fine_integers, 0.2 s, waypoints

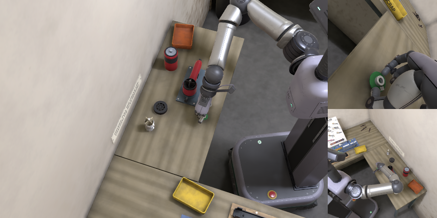R 424 -60 12, 0 0 -100, 55 83 0, 17, tips 14 19 91, 14 58 92, 5 38 53, -8 35 47. Camera 627 664 1480, -3 -47 -88, -99 11 -3
42402,-6012,1170,-9057,-30070,-25,1661,1375,1874,9106,1419,5816,9182,528,3774,5320,-818,3518,4725

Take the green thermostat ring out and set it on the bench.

42438,-6056,318,-9023,-29959,-386,119,1376,2220,8979,1506,5161,8953,528,3776,5311,-816,3522,4717
